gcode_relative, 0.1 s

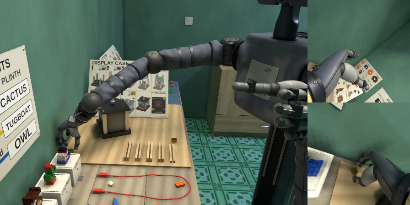R 748 -289 47, 0 0 -100, 75 -67 0, 36, tips 15 21 124, 24 73 125, 6 73 126, -10 40 66, -21 39 60. L 516 364 481, 95 -28 14, -25 -95 -21, 96, tips 15 12 123, 21 -106 124, 4 -106 125, -13 -107 122, -28 -104 102. Base. Camera 792 610 608, -37 -84 -40, -92 40 3

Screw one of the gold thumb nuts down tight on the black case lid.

T1 G91 G1 X-0.3 Y-0.1 Z-5.6 A0.0 B0.0 C0.0 S35.4
T1 M100 (thumb) -0.1 1.6 0.0
T1 M100 (index) 0.1 -1.7 -0.1
T1 M100 (middle) 0.0 -2.6 -0.5
